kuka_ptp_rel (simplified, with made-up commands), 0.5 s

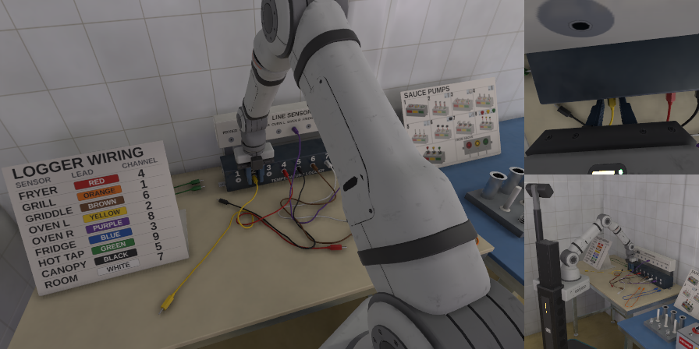R joints 19 47 92 -1 33 6, 643 -203 50, 12 -5 -99, -42 -91 0, 27. Torso joints 561. Base. Camera 70 199 568, 65 -49 -58, -63 -78 -5

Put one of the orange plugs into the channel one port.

PTP_REL {A1 0.27, A2 -6.56, A3 5.64, A4 0.42, A5 0.84, A6 -2.11}
